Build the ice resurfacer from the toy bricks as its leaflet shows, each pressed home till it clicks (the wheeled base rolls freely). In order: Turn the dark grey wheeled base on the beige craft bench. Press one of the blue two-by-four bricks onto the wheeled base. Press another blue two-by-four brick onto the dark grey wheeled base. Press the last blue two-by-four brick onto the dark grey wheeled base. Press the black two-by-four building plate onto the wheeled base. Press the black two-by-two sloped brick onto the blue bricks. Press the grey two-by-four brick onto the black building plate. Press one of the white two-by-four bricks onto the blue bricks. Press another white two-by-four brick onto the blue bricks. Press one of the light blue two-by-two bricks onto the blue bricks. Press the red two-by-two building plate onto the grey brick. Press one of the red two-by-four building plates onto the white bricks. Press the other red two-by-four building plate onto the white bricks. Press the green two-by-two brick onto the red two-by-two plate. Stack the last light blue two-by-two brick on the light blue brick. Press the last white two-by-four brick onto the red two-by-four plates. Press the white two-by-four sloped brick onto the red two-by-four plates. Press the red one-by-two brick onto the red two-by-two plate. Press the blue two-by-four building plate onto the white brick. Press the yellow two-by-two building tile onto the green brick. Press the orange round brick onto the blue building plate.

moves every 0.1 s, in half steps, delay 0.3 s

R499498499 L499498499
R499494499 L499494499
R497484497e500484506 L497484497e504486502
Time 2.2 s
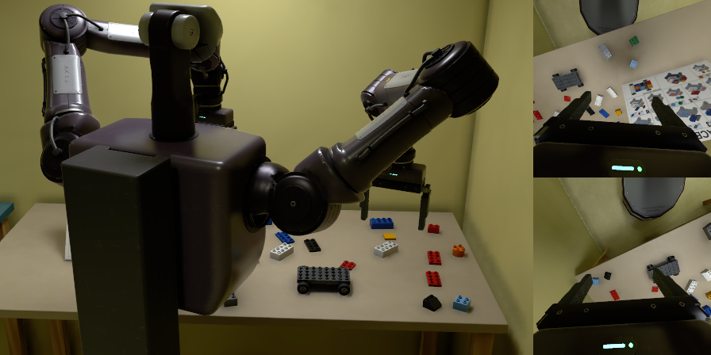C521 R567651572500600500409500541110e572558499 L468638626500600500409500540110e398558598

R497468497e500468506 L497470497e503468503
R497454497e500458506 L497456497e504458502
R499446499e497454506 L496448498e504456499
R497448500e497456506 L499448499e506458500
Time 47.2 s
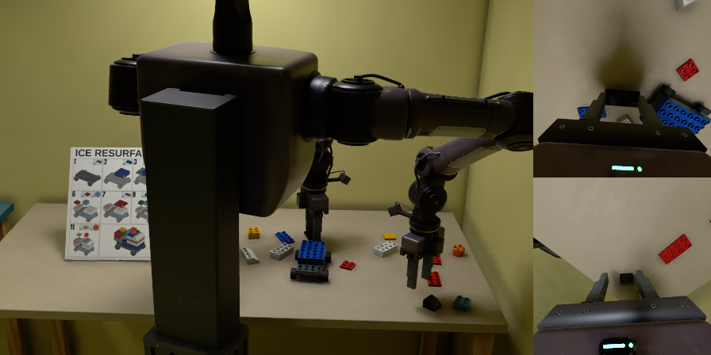C521 R590701596499600500571500571050e613587541 L533703665500600500525500403057e472596643

L485490389499412501500
L487492388500414500500e496524496
L486496396500420500500e512500495
L489510426500442500500e523492493
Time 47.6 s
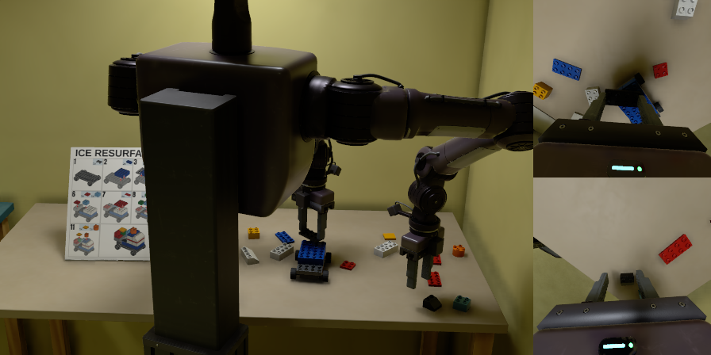C521 R590701596500600500571500571050e613587541 L531695646500600500570500429057e463596647

L493522460500468500500e517502492
L497516481497486500500e510510493
Le503506497
hold
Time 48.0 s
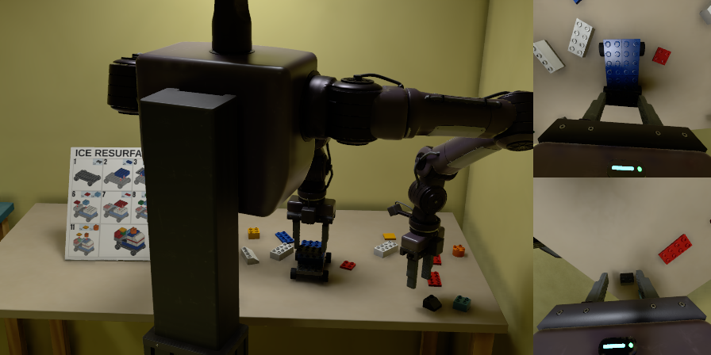C521 R590701596500600500571500571050e613587541 L528695624500600501597500478057e464598646

hold
hold
L497506500
L497514500
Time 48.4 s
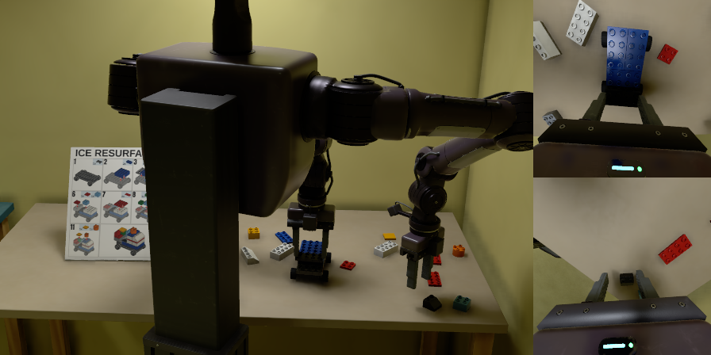C521 R590701596499600500571500571050e613587541 L528697622500600499599500484057e464599645

L496522501
L497524503
L497518503
L497510500501500499500
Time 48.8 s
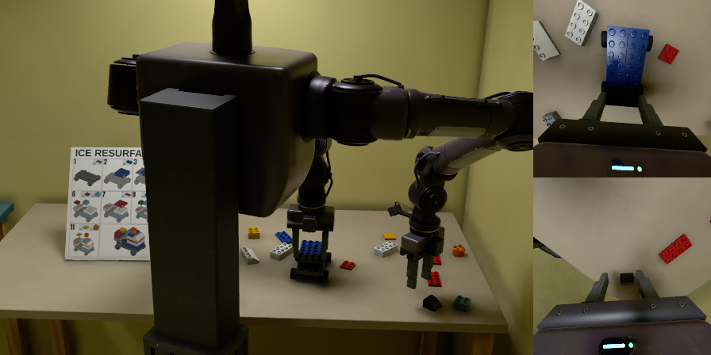C521 R590701596500600500571500571050e613587541 L528699622500600499599500483057e464600645

L499504499
L499502499
L500502500
L501504499
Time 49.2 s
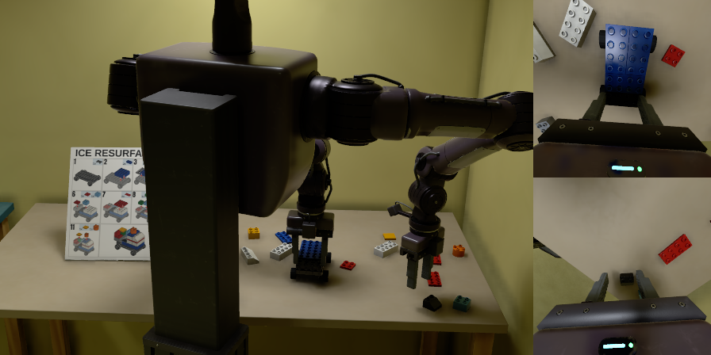C521 R590701596500600500571500571050e613587541 L528703623500600500599500484057e465602644

L500510497
L499518496
L497526497
L497530497
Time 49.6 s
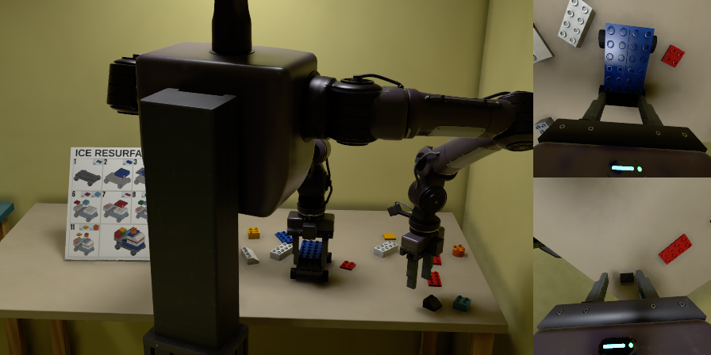C521 R590701596500600500571500571050e613587541 L528703623500600500599500484057e465603644

L496526498
hold
L496514498
L496504498
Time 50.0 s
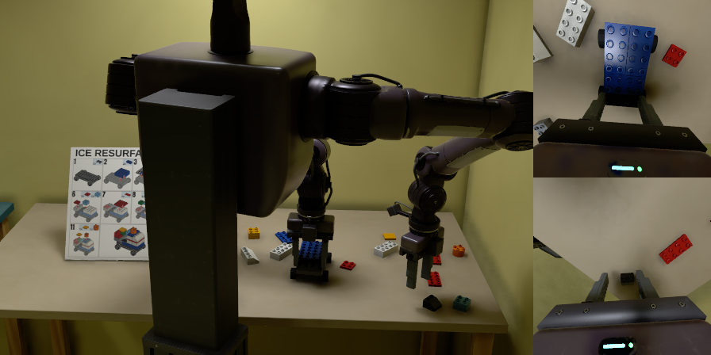C521 R590701596500600500571500571050e613587541 L528704623500600500599500484057e465603644

L496502498
L497500497
hold
hold
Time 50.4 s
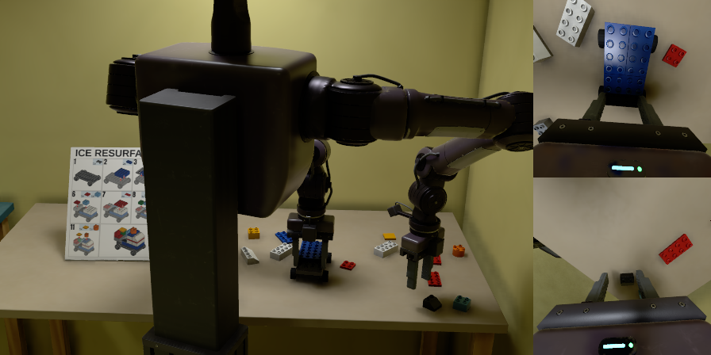C521 R590701596499600500571501571050e613587541 L528704623500600500599500484057e465603644

hold
hold
L497500500500500500510
L497498500
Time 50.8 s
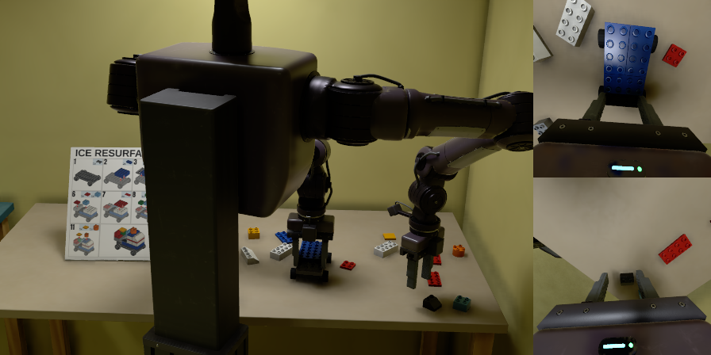C521 R590701596500600500571500571050e613587541 L528704623500600500599500484057e465603644

hold
hold
hold
R500500497 L497494497
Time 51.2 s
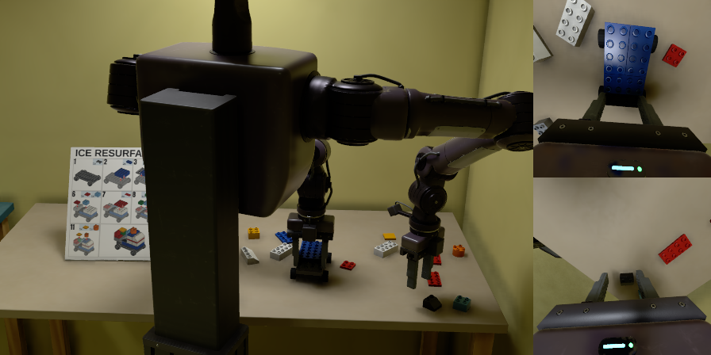C521 R590701596500600500571500571050e613587541 L528704623500600500599500484057e465603644

R512504489 L497472497
R526508481500502500500 L490450495500498500463
R531510477 L458462481500490500500
R528508480501502499500 L424488464500482500500
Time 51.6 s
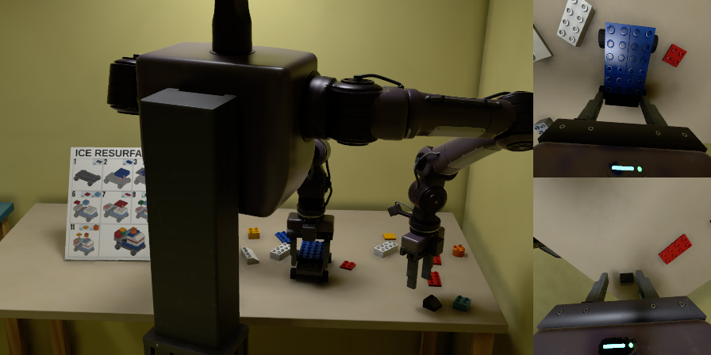C521 R590701596500600500571500571050e613587541 L528704623500600500599500484067e465603644

R515504489 L404506455500478500500
L397514453500478500500
L397516453500478500500
R499498499 L402516452500478500500e439514504
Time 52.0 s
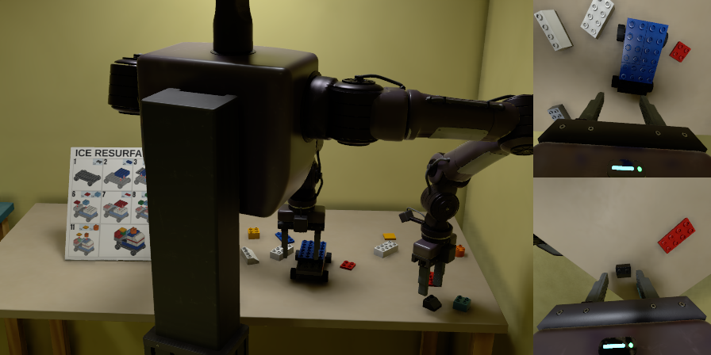C521 R597703592500600500572500570050e613587536 L520697619500600500600500491057e457601648

L402516452499478501500e439512502
L403514453499478501500
L418512461500482500500
L438510470500488500500
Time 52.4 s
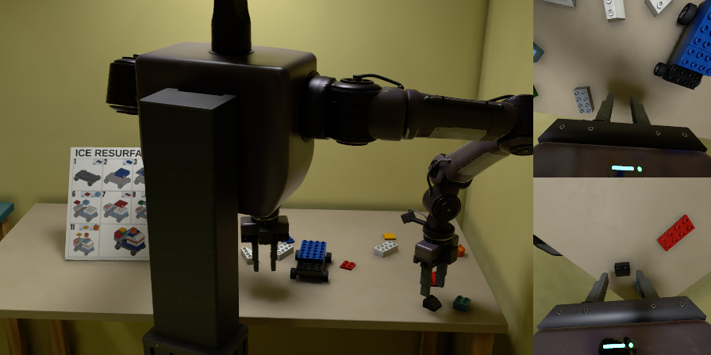C521 R597703592500600500572500570050e613587535 L501700610501600500600499506030e442605650

L465506483500494500500
hold
hold
hold
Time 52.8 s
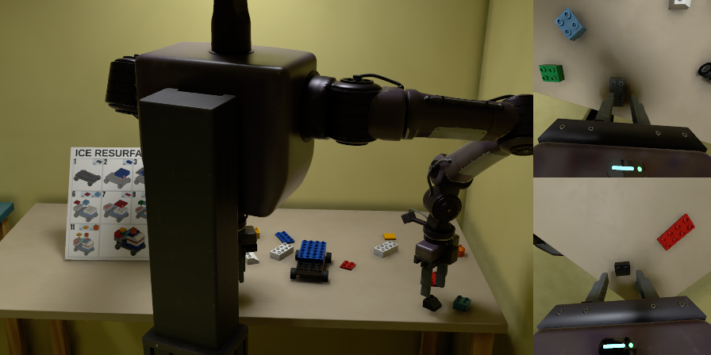C521 R597703591500600500572500570050e613587535 L480703600500600500598500522030e430608649

hold
hold
L497500500
R496498498 L499500501
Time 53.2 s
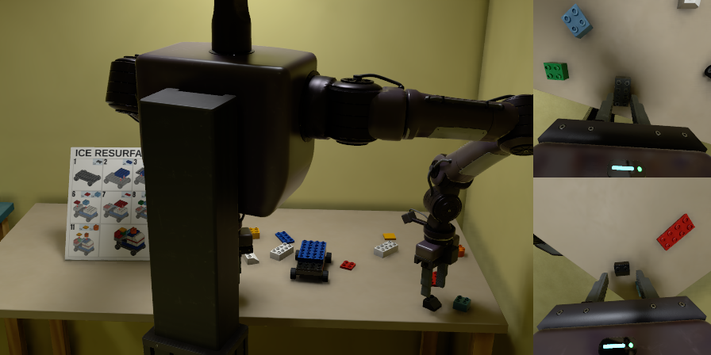C521 R597704592500600500572500570050e613587535 L479703599500600500597500522030e429608648

hold
hold
hold
R499516499
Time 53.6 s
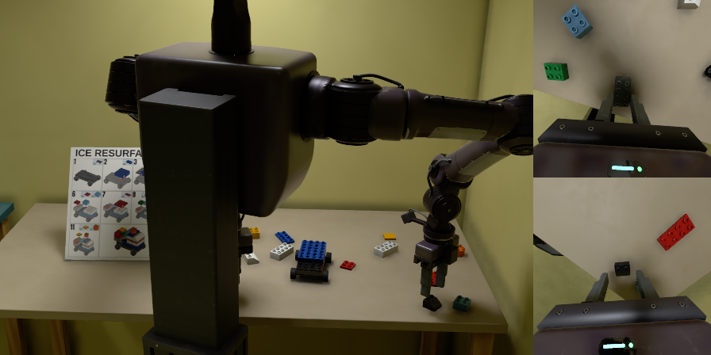C521 R597703591500600500572500570050e613587535 L479703599500600500597500522030e429608648

R500532500
R499538501
R497534500
R499518499
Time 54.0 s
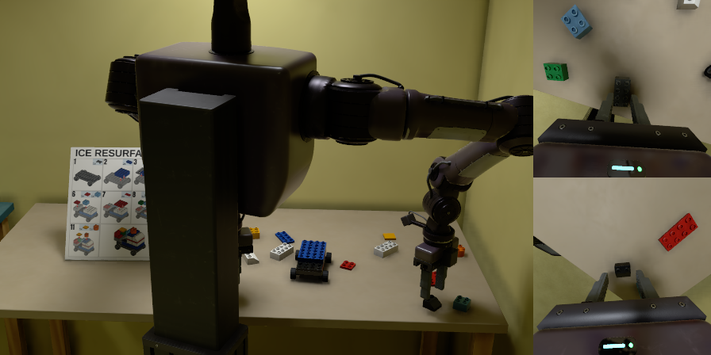C521 R597706591500600500572500570050e613587536 L479703600500600500597500522030e429608648

R499504499500500500500
hold
R497498500500500500468
R499498499
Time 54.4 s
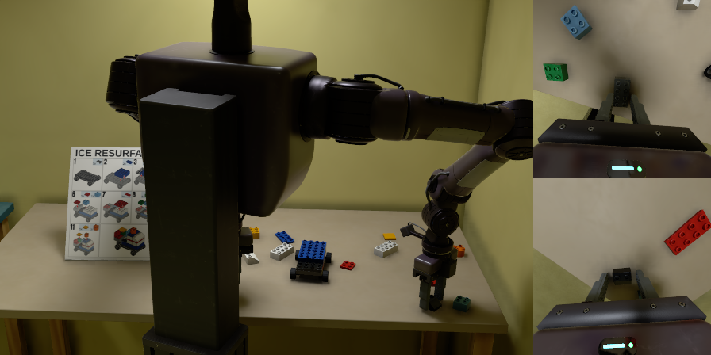C521 R597712592500600500572500570050e613590540 L479703600500600500597500522030e429608648

hold
hold
hold
hold
hold
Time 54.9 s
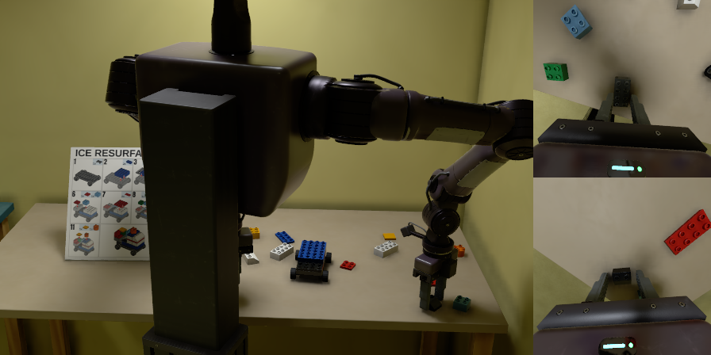C521 R597712592500600500572500570047e613590540 L479703600500600500597500522030e429608648

hold
R488478505500504500500
R474458513500510500500
R449462530500520500500
R426476543499530499500
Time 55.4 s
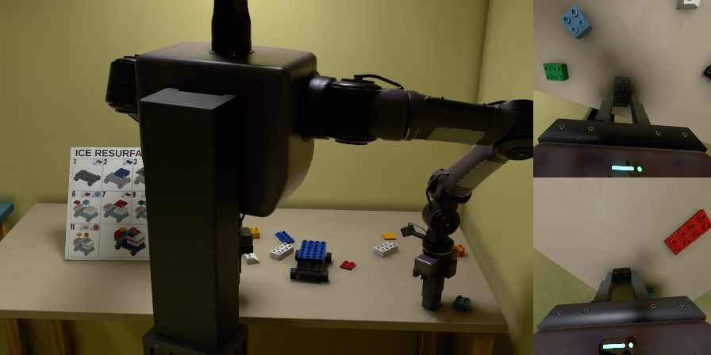C521 R597712592500600500572500570031e613590540 L479703600500600500597500522030e429608648

R414480551499536499500e488508573
R411480551500536500500
R414480551500536500500
R414482549500536500500
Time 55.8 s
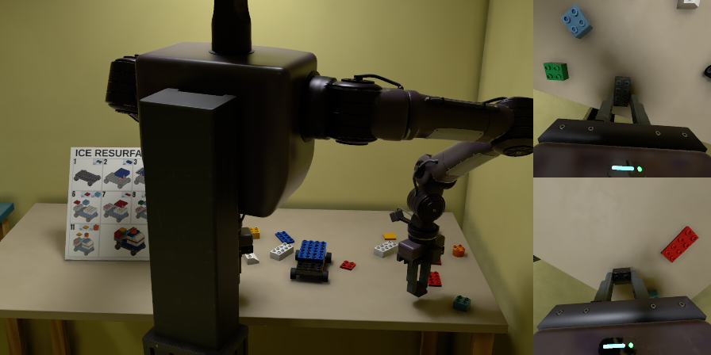C521 R587705598500600500581500558031e612590544 L479703599500600500597500522030e429608648

R414482549500536500500
R414480549500536500500
R414480551500536500500
R416482550500536500500e451512574
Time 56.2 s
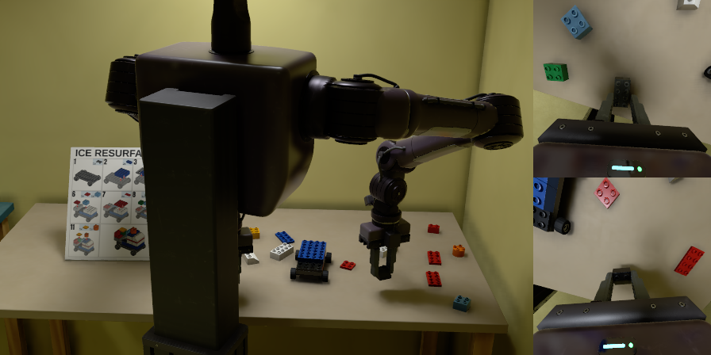C521 R570701608500600500593500537031e608593560 L479703600500600500597500522030e429608648

R414482549501538499500e447508573
R417480549501536499500
R432486538500528500500
R451494526500520500500
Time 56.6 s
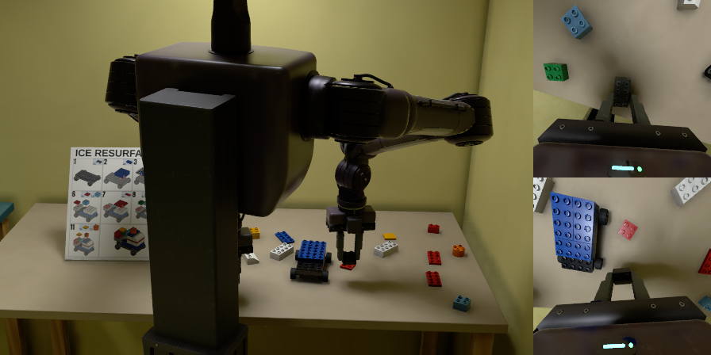C521 R549697621500600500600500507031e599596576 L479703600500600500597500522030e429608648

R474498513501512501500
hold
hold
hold
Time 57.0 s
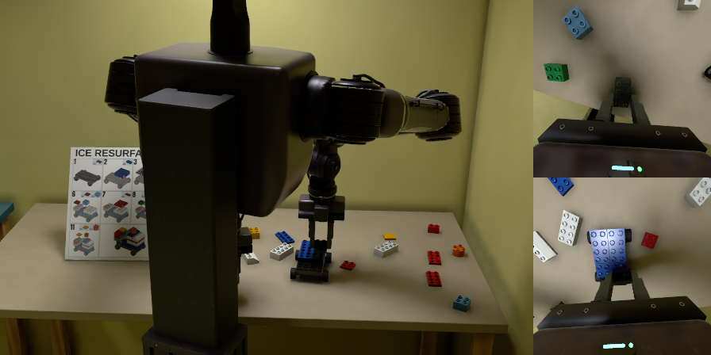C521 R534695630500600500599500485031e588599588 L479703600500600500597500522030e429608648

hold
L499500499
hold
hold
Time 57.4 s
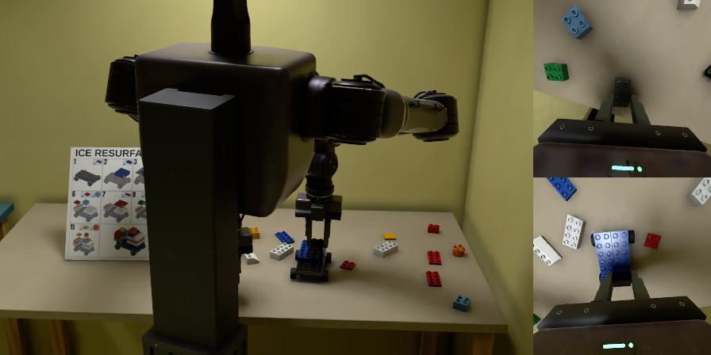C521 R533694630499600500599501483031e588599588 L479703600500600500597500522030e429608648

hold
hold
R501498499
R504500499
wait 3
R497510497 L499512499500498500500
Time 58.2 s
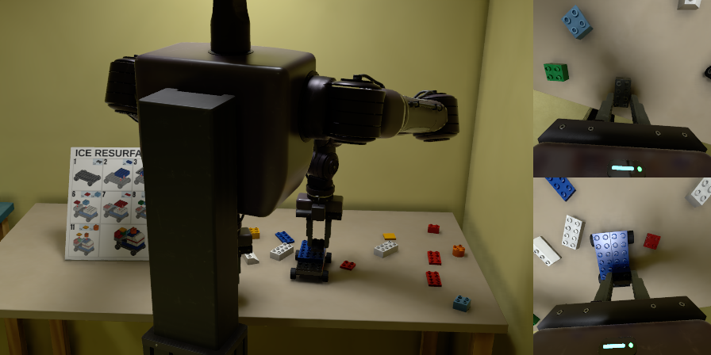C521 R534695631499600500599501483031e588599588 L479704600500600500597500522030e429609648

R494518497499500499500 L499526496
R494516497 L499528496
R499508499 L500520497500500500470
R501504499 L500510497
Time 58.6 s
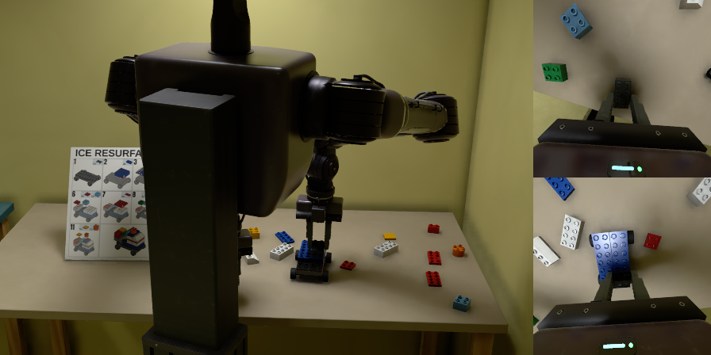C521 R534696630500600500599500483031e588599588 L479706600500600500597500523030e429609648

R503502497
R503502497 L500502497
R504504496
R503508497
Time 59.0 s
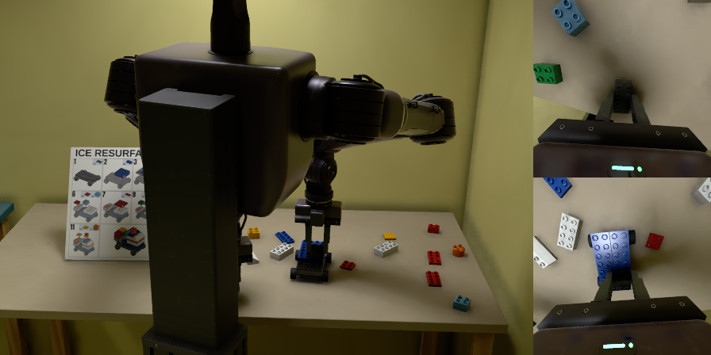C521 R533698631500600500599500483031e586601588 L479709599500600500597500523030e429611647

R500514497
R499518496
R497516497
R499516496
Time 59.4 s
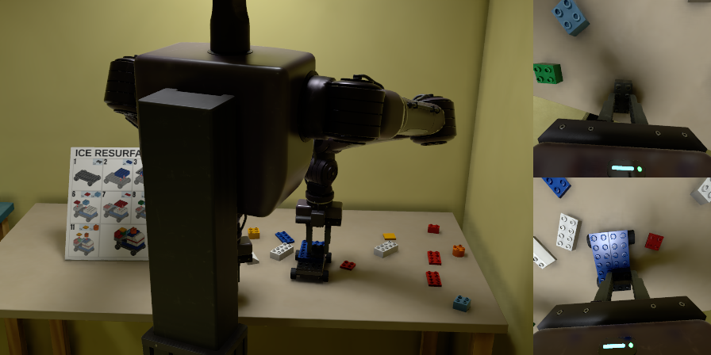C521 R534699631500600500599500483031e587601588 L479709599500600500597500523025e429611647

hold
R497510494
R497502494
hold
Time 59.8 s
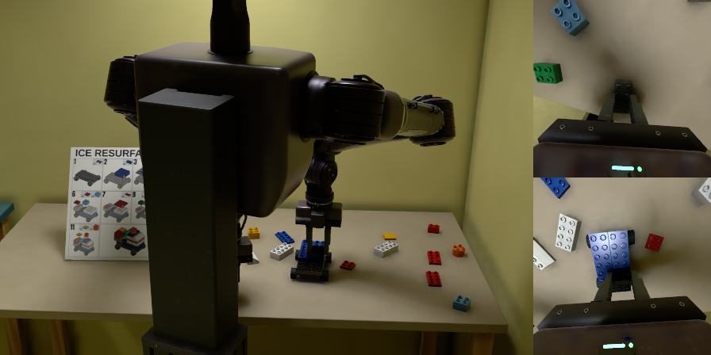C521 R534699631500600500599500483031e586601588 L479709599500600500597500523025e429611647

hold
hold
R497500497500500500510
R497498497
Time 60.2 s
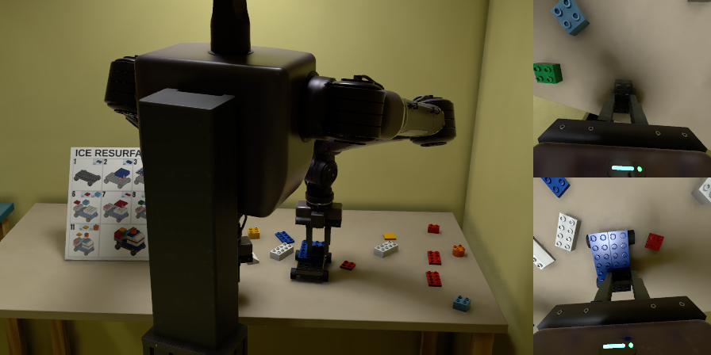C521 R534699630500600500599500483031e586601588 L479709599500600500597500523025e429611647

hold
R499498499
hold
hold
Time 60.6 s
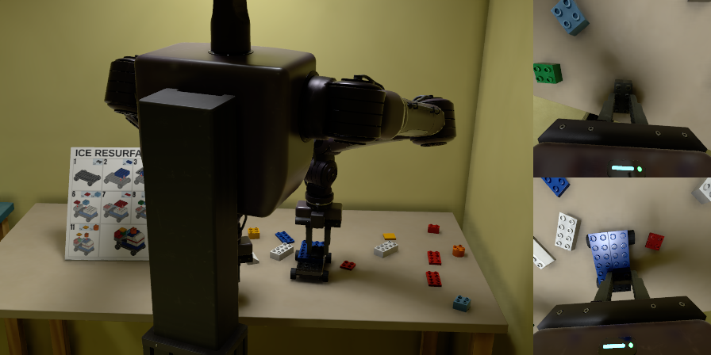C521 R534699630500600500599500483031e586601588 L479709599500600500597500523025e429611647

hold
R499496499 L500498500
R500476497 L506482503500496500500
R500456500499504501460e504468507 L518464505500486500500
R501460510483522505500e486462523 L549464515500466500500
R501478518466544510500e461466541 L578474529501446501500e558492504
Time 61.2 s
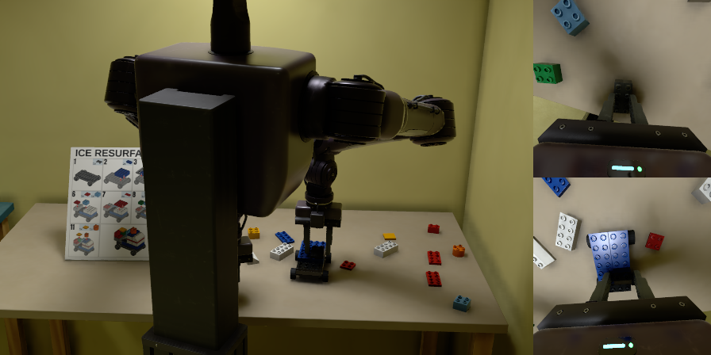C521 R534699630500600500599500483041e586601588 L479709599500600500597500523025e429611647

R500494530457558518500e448470544 L592480538501436501500e576478506
R498502537455564525500e443484541 L597478538500434500500e582466506
R496502537458566531500e445510532 L599478537500432500500e578464505
R493502536465564532500e448528526 L598476536500432500500e577466498
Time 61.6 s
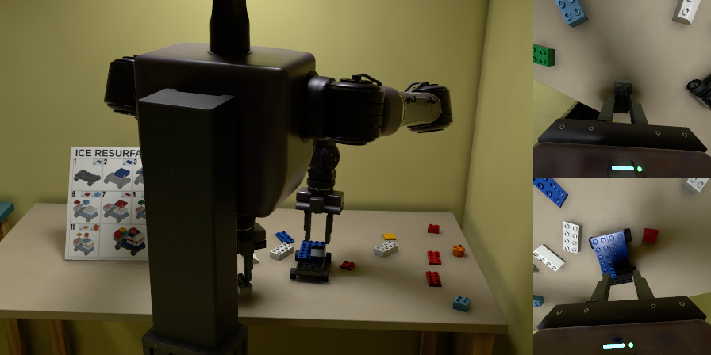C521 R533692632497600491596501471040e583594593 L487703602500600500591500541025e436609648

R493514525476544524500 L593476534501434499500e567472490
R495524513488524514500 L589480532501438499500e564472487
R497522503497510506500 L568486527499450499500e550482487
R499516499 L544492519499466499500
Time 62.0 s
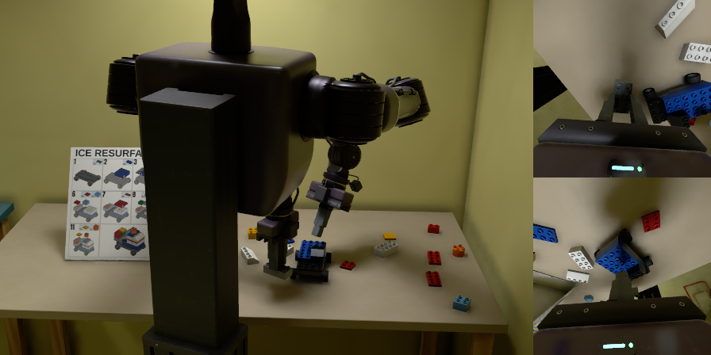C521 R533693642463587467566500425000e573595600 L511698612499600500554501584025e454602648

R499514496500500500500 L521498508501484499500
R496512496
R496506496
hold
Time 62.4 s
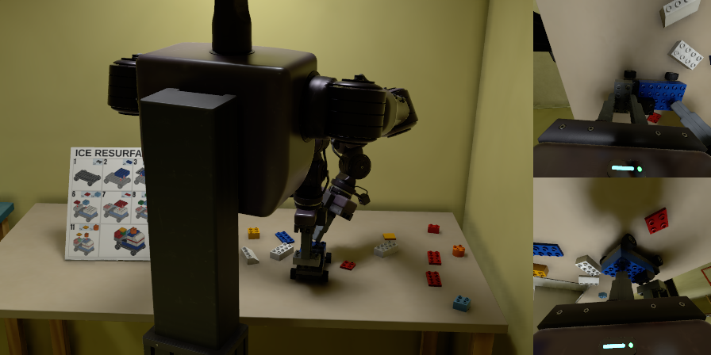C521 R533698644453582467558500418000e567600601 L527695619500600499518501598025e464598646

hold
hold
L497510500
L496518498500498500500
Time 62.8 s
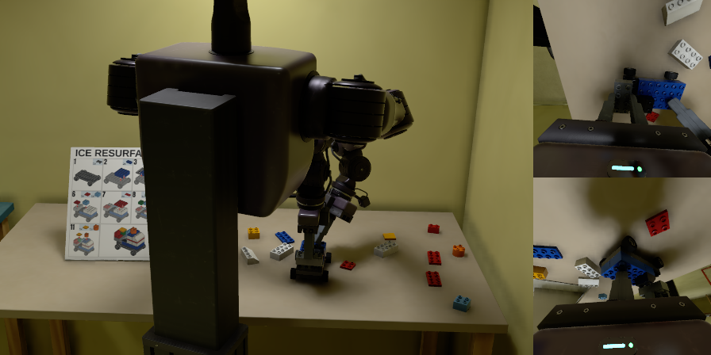C521 R533699644453582467558500418000e565601601 L527695619500600500517500599025e465599645

L496516498
L497510500
hold
L501502499
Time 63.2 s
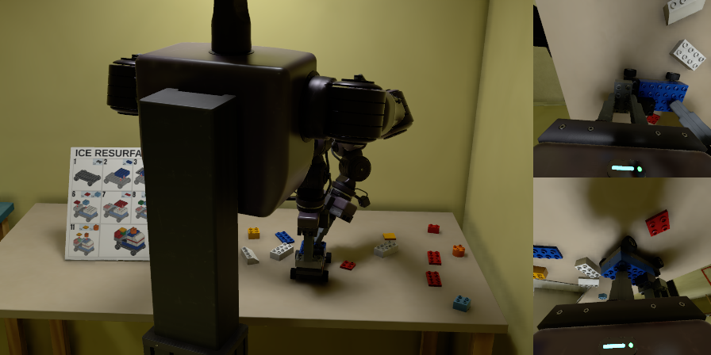C521 R533699644453582467558500418000e565601601 L527697619500600500517500599025e465600645

hold
L503504497
L501508499
L499514499
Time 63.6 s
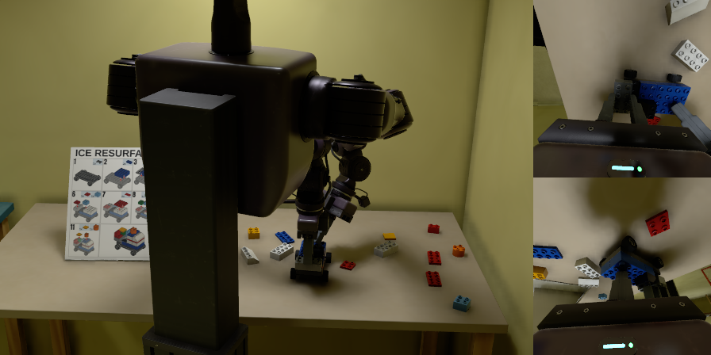C521 R533699644453582467558500418000e565601601 L527698619500600500516500599025e465601645

L499518499
L497518500
hold
hold
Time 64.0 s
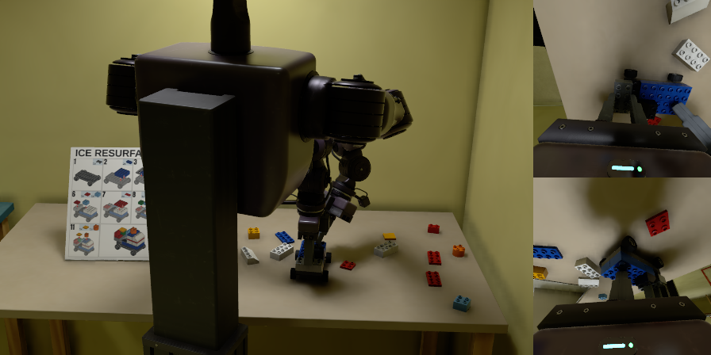C521 R533699644453582467558500418000e565601602 L527699619500600500516500599025e466601644

L499510501
L499504501
L497502500
hold
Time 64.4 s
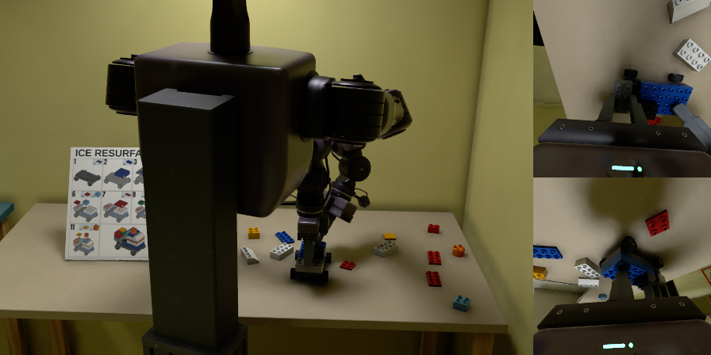C521 R533699644453582467558500418000e565601602 L527700618500600500516500599025e465601644

hold
hold
hold
hold
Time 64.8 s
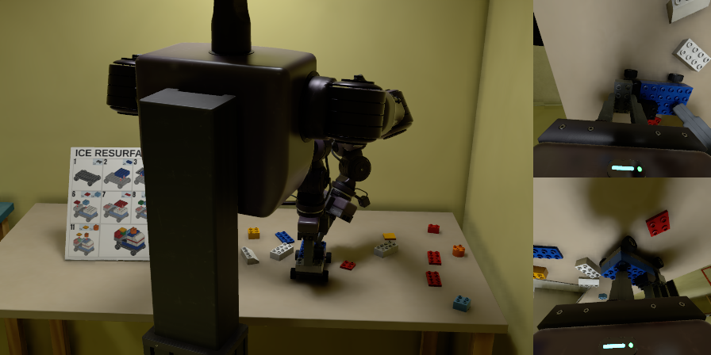C521 R533699644453582467558500418000e565601602 L527700619500600500516500599025e465601645

L497500500500500500510
hold
hold
hold
hold
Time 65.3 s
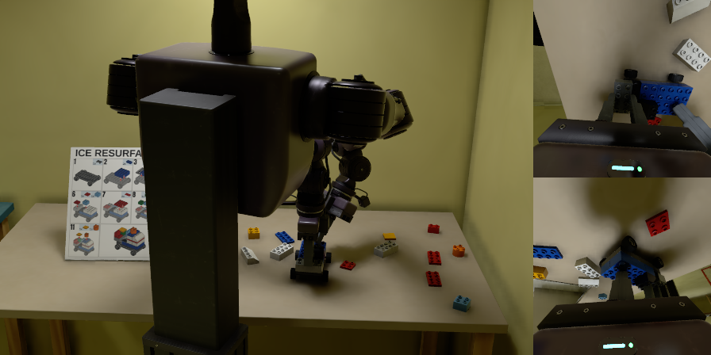C521 R533699644453582467558500418000e565601601 L527700619500600500516500599025e465601645

L500494500
L500472500
L498446504500500500527e497464511
L488426525e486432521
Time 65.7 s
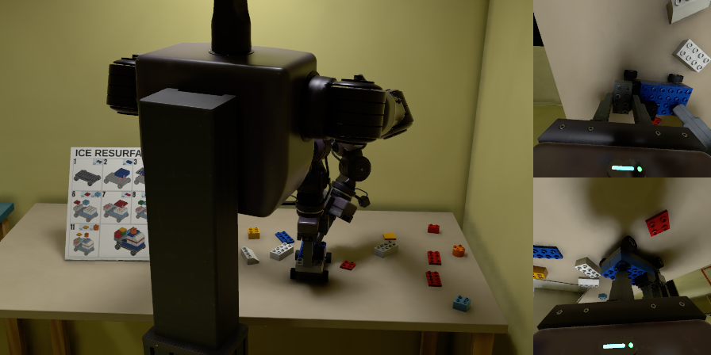C521 R533699644453582467558500418000e565601601 L527700619500600500516500599035e465601645

L479418549e476410524
L470428574e459420524
L463440590e447434522
R496500496 L462446597e450434513
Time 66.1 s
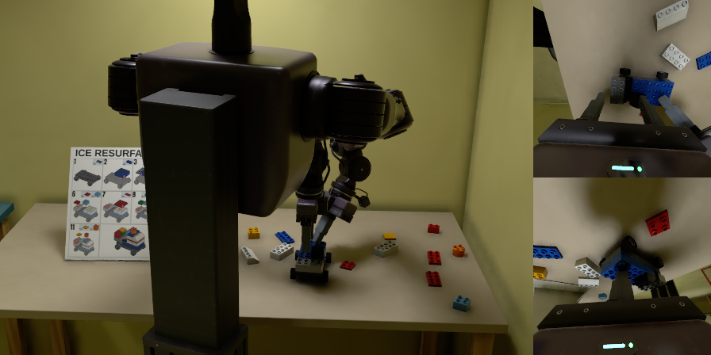C521 R533699644453582467558500418000e565601601 L527689621500600500516500599062e464593647

R495492494501498499540 L462448597e453442508
R493478493501494499540 L460446596
R495468491504484496540 L455444593500496500500
R491478487510456491540 L449444587500478500500
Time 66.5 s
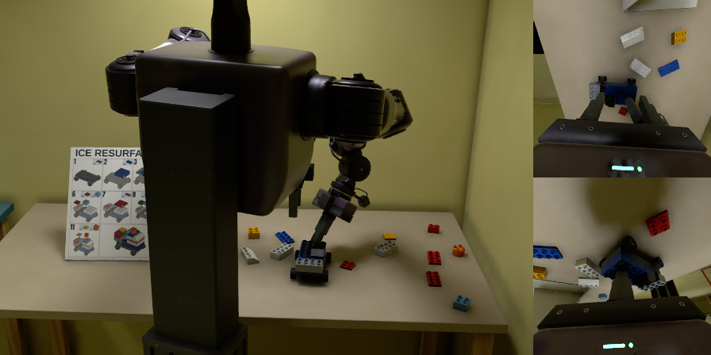C521 R533699644453582467558500418000e565601601 L518674643500600500516500599062e453576652

R488494484516430485540 L440446582500456500500e456462497
R485502487523420484540 L429446576500432500500e451460494
R486504488526418487534 L425444572501416501500e451464491
R486506488527416491500 L422446566501410501500e452470489
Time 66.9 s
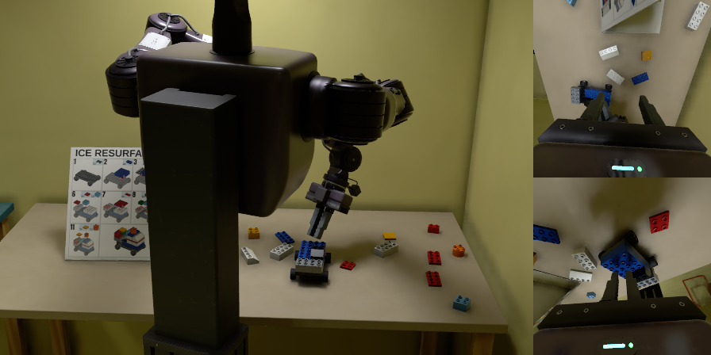C521 R531694642466586462576501435020e565596603 L508661663500600499504500600062e440568653

R486506491526416495500 L422446563501410501500e455470487
R483504494527418500500e499478501 L421448562500412500500e461476487
R478502496528418507500 L425450560500416500500e471476486
R478502496526418511500 L438458548501430501500e482480489
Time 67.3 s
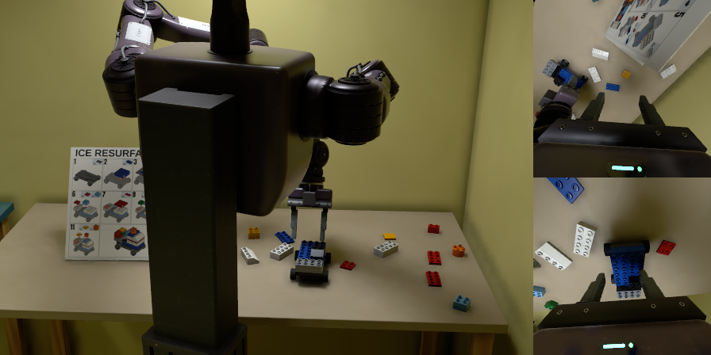C521 R528696641498595469600500494061e558587607 L491650680500600500444500583062e428559650

R476504495523420514500e526488493 L457468533501450501500
R478502493518432514500e529498493 L479484516500474500500
R483502494514448512500 L496494501
R490500498508470509500
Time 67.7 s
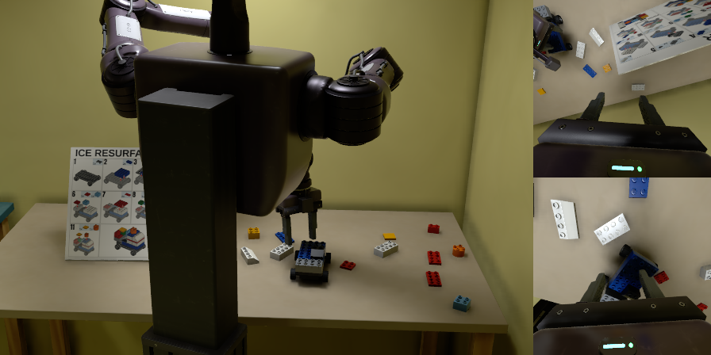C521 R524696641506599488588500548061e560580606 L477640691500600500409500542062e419554647

hold
R500498497500500500500
hold
hold
